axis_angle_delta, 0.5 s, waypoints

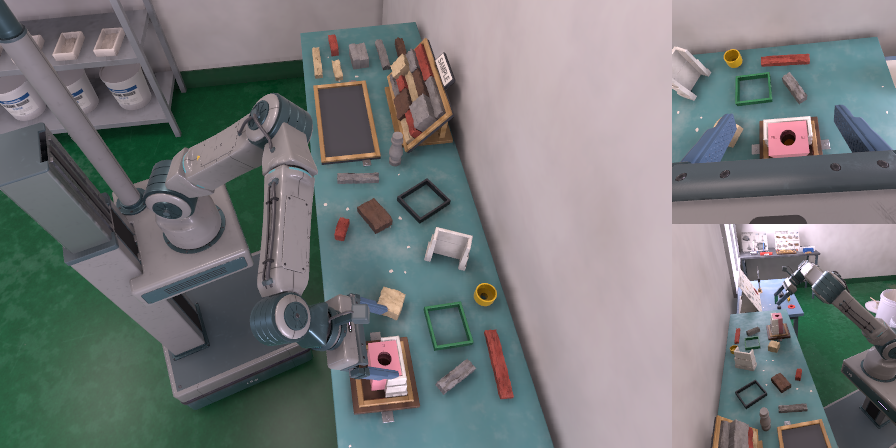R 341 -537 240, 69 -21 -69, -30 -95 0, 106. Base. Camera 192 -749 1019, 18 51 -84, 92 -39 -4

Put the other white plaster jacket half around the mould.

position: 4.6 2.1 -2.3; rotation: -0.40 0.37 0.84 30.2
base: 0.0 0.0 0.0
